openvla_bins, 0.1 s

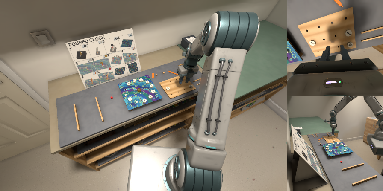R 254 -90 830, 0 60 80, 97 -20 15, 34. Base. Camera 696, 0 -59 -80

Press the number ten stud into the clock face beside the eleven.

141 129 131 128 122 120 80 128 128 128
